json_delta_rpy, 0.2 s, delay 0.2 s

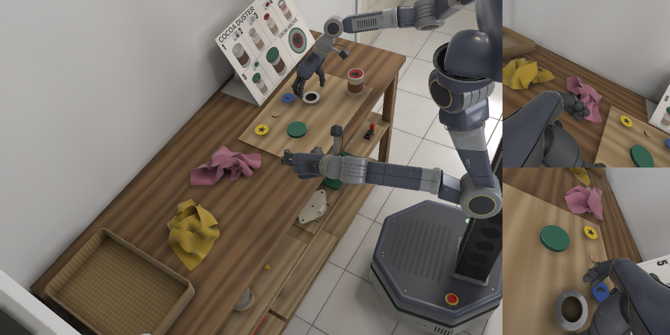R 572 -152 865, 0 1 -100, 62 78 0, 78, tips 15 0 124, 24 93 126, 7 94 125, -10 40 66, -22 39 59. L 460 216 970, 40 -71 -57, -87 -49 0, 71, tips 15 -4 124, 24 -90 125, 6 -91 125, -10 -41 66, -22 -39 60. Base. Camera 76 1043 2053, 36 -52 -77, -90 -41 -15

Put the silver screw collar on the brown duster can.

{"right": {"position": {"x": -0.1, "y": 0.1, "z": -17.9}, "grip": 0.78, "thumb": {"thumb_x": 0.0, "thumb_y": 0.3, "thumb_z": 0.0}, "middle": {"middle_x": 0.0, "middle_y": -1.0, "middle_z": 0.0}, "ring": {"ring_x": 0.0, "ring_y": 1.0, "ring_z": -0.1}, "little": {"little_x": 0.8, "little_y": 0.0, "little_z": -0.1}}}
